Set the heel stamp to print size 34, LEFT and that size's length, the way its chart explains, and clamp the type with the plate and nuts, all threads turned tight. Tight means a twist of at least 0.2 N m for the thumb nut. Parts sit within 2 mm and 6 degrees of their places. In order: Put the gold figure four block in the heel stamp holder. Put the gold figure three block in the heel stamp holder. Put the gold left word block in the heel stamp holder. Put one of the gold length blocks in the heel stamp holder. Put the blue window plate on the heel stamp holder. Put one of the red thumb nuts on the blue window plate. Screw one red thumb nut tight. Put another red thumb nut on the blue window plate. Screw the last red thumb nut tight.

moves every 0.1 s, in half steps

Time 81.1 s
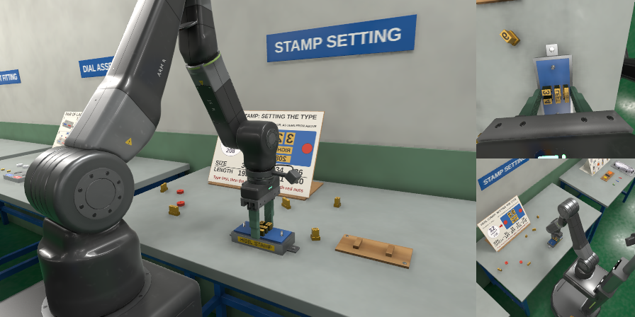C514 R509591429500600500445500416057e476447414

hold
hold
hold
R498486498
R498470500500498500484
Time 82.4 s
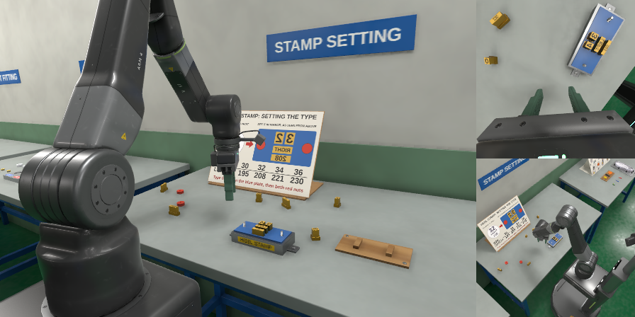C514 R488576458500600499497499400051e456441415

R437498586502442500500
R437500584502442500500
R439500584500442502500
R441500584500442502500
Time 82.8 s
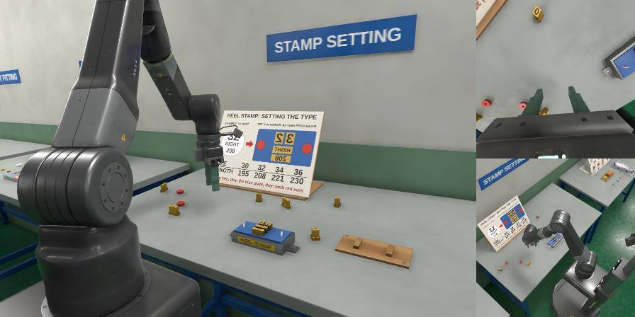C514 R474576477500600499541499409051e449445424

R439498584502442502500
R439498584502442500500
R439500584500442500500
R437500586500444502500
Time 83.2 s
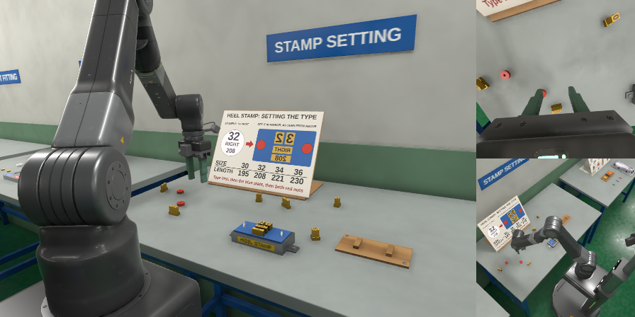C514 R460576497500600499577499436051e441451433

R435502588502448502500
R435506588502450500500
R439512584500456500500
R444520577500464500500
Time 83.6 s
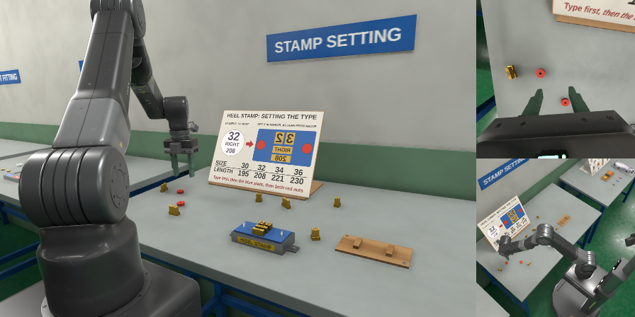C514 R446579516501600499594499467051e434461444

R457530559502472502500
R474536536502482502500
R489532515502492500500
R496524502502498500500
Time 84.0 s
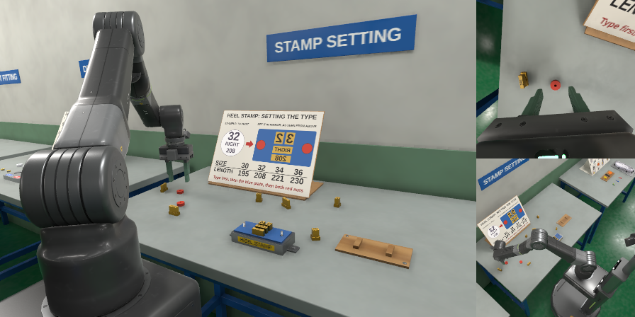C514 R441586524500600500598499479051e430470451

hold
R502502498
hold
hold
hold
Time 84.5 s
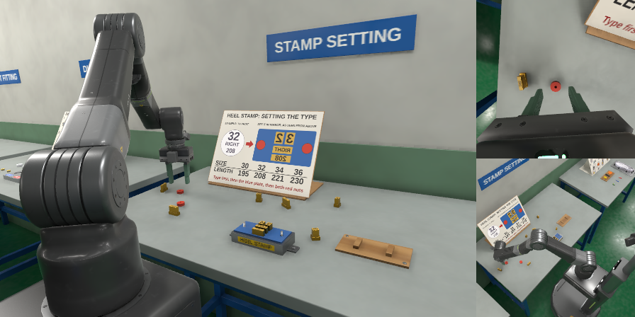C514 R441587524500600500598500478051e430471452

hold
hold
R502496496
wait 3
R500512496
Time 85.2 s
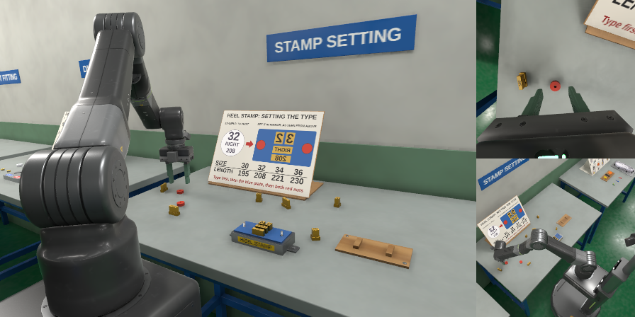C514 R441587524500600500598500478051e430470452

R500526496
R500534496
R500534496
R500524498
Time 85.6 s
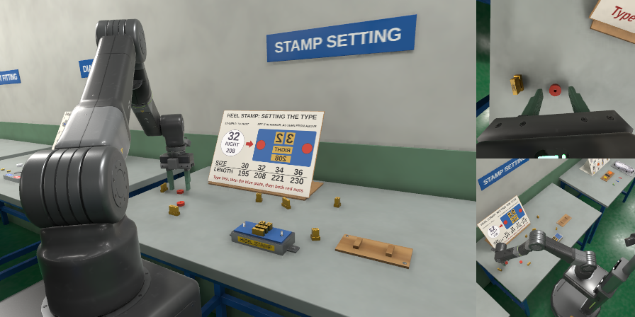C514 R441594523500600500598500478051e430474454

R502514498
hold
R500500498
R500498498500500500460
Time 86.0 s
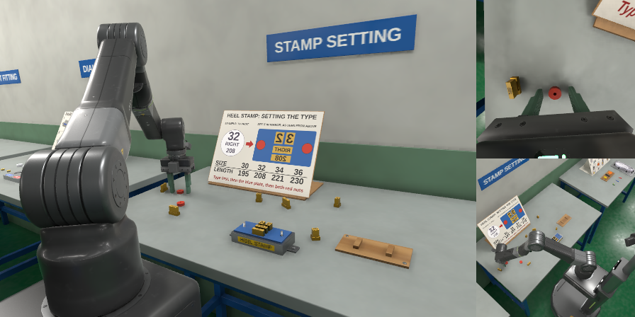C514 R441596523500600500598500478051e430475455

R500498498500500500460
R500498498500500500460
R500498496500500500460
R502498496500500500476
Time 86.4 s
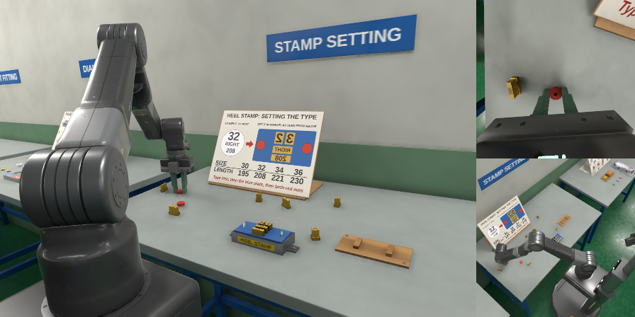C514 R441597523500600500598500478024e430475455

hold
hold
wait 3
R500484498
R500466498502498500500
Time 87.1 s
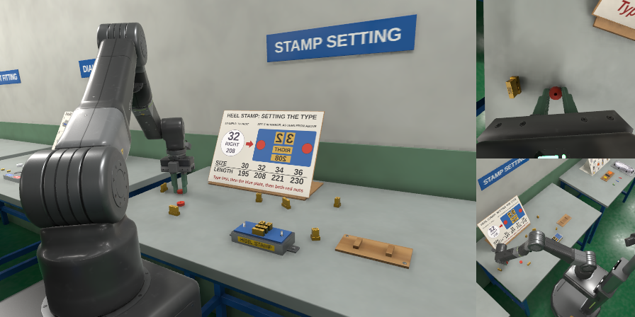C514 R441595523500600500598500478024e430475455

R505444488502488500500
R514430473500478500500
R531428450498466500500
R546440429498456500500
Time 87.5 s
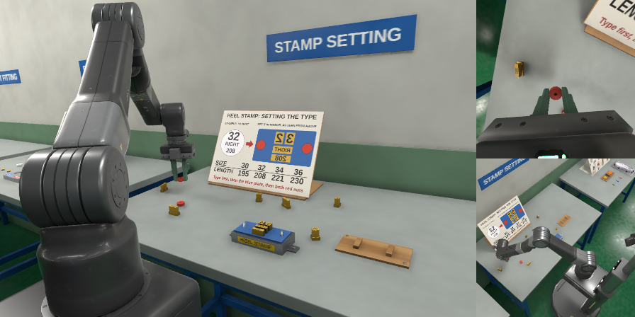C514 R445582518500600500600500495024e432464447

R555458417500448500500
R557472413500444500500
R555484413498442500500
R555490415500440500500
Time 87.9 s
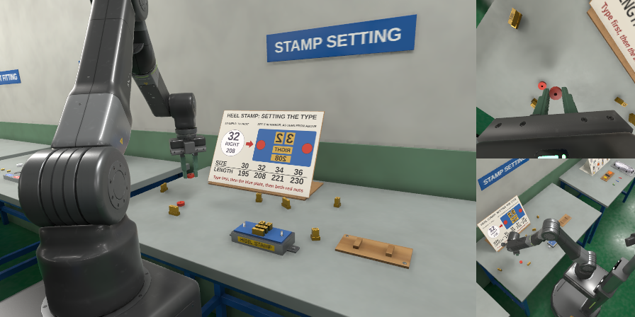C514 R457575499500600500593500536024e439452435

R555496417500440500500
R553498415500438498500
R553498415500438498500
R553498415500438500500
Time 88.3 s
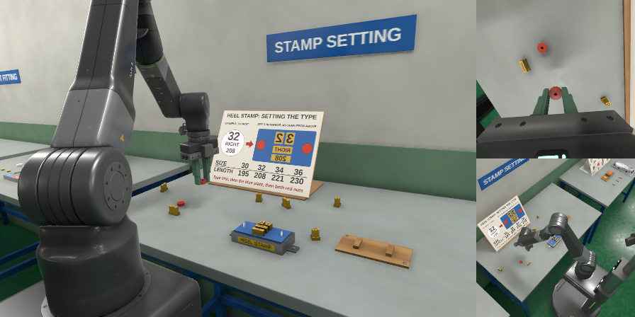C514 R469575481500600501566500575024e445445425

R553498417500438500500
R555498417500438498500
R555500413498440498500
R557500411498442498500
